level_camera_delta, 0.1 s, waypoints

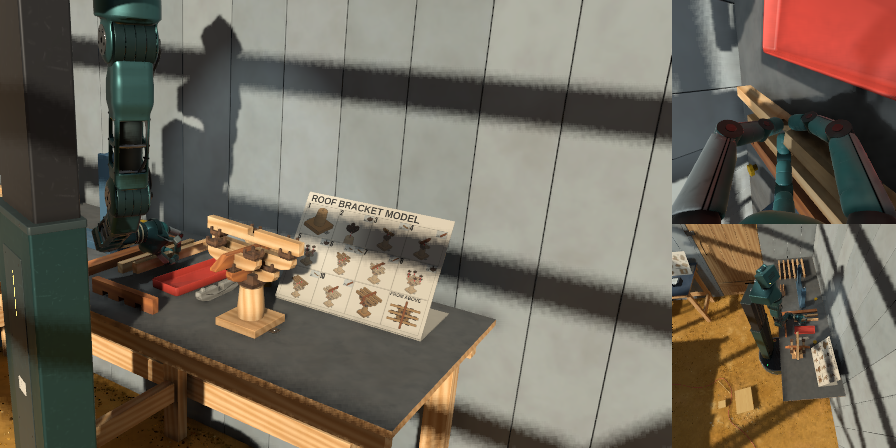R -427 648 1766, 37 62 69, -65 70 -29, 12, tips 0 -10 148, 13 7 150, -16 9 153. Base. Camera 696, 2 29 96, 100 -7 0

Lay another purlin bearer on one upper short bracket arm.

R500503500500500500489t500500499i491495494m514492492 B500500500
